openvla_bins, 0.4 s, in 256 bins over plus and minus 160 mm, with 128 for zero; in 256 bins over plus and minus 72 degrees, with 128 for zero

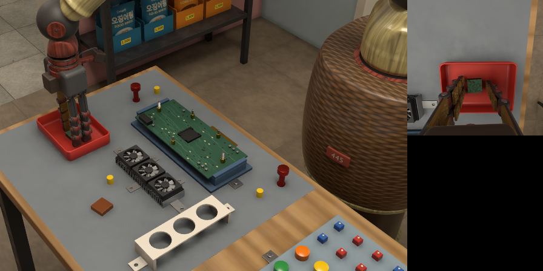R -293 -14 1343, -3 76 65, -66 -50 56, 47. Camera 885, 3 -77 -64

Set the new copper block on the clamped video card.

129 118 119 128 128 128 91
